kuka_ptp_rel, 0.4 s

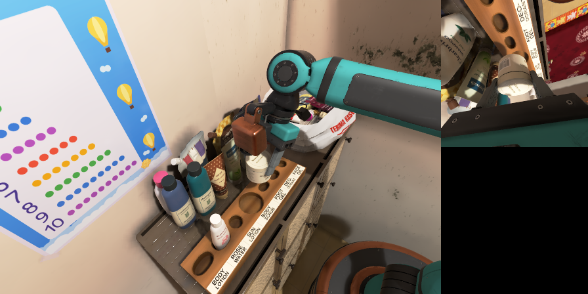R joints -5 -14 101 24 86 -74, 522 131 153, 10 42 -90, -98 20 -2, 63. Camera 306 447 601, 52 -48 -71, -76 -64 -13

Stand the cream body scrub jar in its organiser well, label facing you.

PTP_REL {A1 -3.61, A2 0.09, A3 4.43, A4 0.05, A5 -4.61, A6 0.53}
GRIP(53.6)
